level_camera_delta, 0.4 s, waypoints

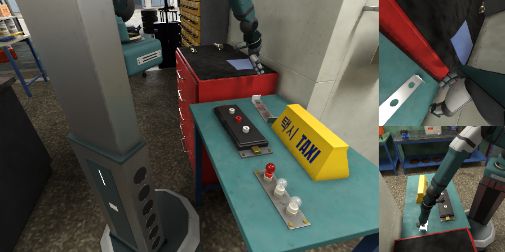R 340 337 963, 44 81 -39, 15 36 92, 49, tips 15 15 124, 21 79 125, 4 79 125. Base. Camera 499, -2 56 83, 100 3 0

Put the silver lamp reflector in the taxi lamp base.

R495603502500500501499t500500500i500500500m500500500 B500500500
